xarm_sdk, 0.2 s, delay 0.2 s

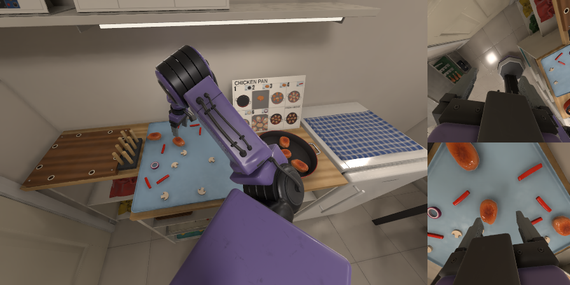R 565 -411 88, 13 3 -99, 20 -98 0, 75. L 492 320 406, 0 0 -100, 0 -100 0, 94. Base. Head -54 49. Camera 96 -64 612, 39 -54 -75, -81 -58 0
right.set_servo_cartesian([565.2, -410.5, 87.5, -179.9, -7.5, 11.5])
right.set_gripper_position(675)
left.set_servo_cartesian([492.2, 319.5, 405.6, -180.0, -0.1, 0.0])
left.set_gripper_position(850)
base.move(0.0, 0.0, 0.0)
head.move(-54.3, 48.7)

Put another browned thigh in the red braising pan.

right.set_servo_cartesian([668.4, -345.9, 85.8, -180.0, -9.8, 30.6])
left.set_servo_cartesian([492.3, 319.8, 405.3, -180.0, 0.0, 0.0])
base.move(0.2, 0.0, 0.0)
